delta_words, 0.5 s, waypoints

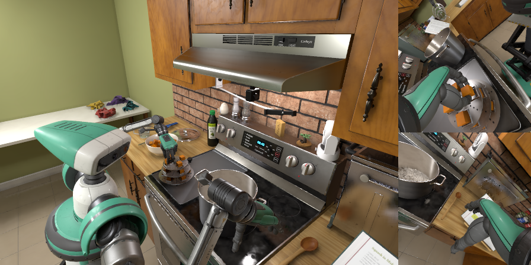R 123 500 429, 0 100 0, 82 0 57, 96, tips 15 -12 123, 21 106 124, 4 106 125, -13 107 122, -28 104 102. L -188 647 1057, 0 100 0, -58 0 82, 21, tips 15 -28 124, 24 -64 126, 6 -65 125, -10 -42 56, -22 -42 51. Base. Camera 784, -1 42 91, 100 3 0

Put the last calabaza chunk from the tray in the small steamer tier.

R right 0 L left 1 down 8 away 2 ccw 1 close 15t501488497i499507498m500505498r499500500l500500500 B500500500
